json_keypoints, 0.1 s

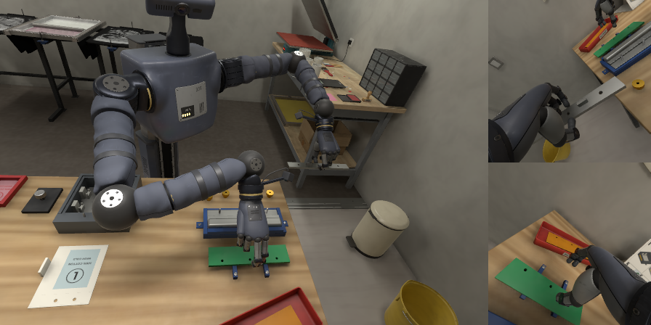R 563 -151 99, 5 -3 -100, 79 -62 6, 66, tips 15 6 125, 24 87 125, 6 88 125, -10 40 66, -21 39 59. L 519 275 122, 11 -10 -99, -74 65 -15, 13, tips 17 -27 107, 18 -66 107, 7 -45 63, -10 -43 56, -22 -42 51. Base. Camera 733 -495 670, -46 64 -61, 74 66 13
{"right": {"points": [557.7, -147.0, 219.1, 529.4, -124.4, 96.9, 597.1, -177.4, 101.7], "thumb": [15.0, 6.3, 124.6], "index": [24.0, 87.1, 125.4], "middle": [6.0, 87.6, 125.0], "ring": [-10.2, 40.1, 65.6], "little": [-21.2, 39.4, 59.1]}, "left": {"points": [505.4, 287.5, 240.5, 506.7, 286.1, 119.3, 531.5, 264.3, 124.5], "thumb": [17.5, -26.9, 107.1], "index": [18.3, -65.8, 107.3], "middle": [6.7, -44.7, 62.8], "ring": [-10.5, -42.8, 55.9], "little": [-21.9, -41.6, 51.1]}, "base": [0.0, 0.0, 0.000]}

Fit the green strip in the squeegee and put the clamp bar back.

{"right": {"points": [545.5, -133.6, 200.2, 513.1, -105.2, 80.2, 578.0, -161.7, 80.2], "thumb": [15.0, 6.4, 124.7], "index": [24.0, 87.3, 125.4], "middle": [6.0, 87.8, 125.0], "ring": [-10.3, 40.0, 65.6], "little": [-20.9, 39.5, 59.2]}, "left": {"points": [505.2, 287.4, 240.9, 511.6, 281.6, 120.8, 526.4, 268.6, 123.9], "thumb": [18.3, -39.0, 101.8], "index": [19.9, -54.9, 101.6], "middle": [6.7, -44.8, 62.7], "ring": [-10.7, -43.1, 55.4], "little": [-21.2, -40.6, 51.9]}}
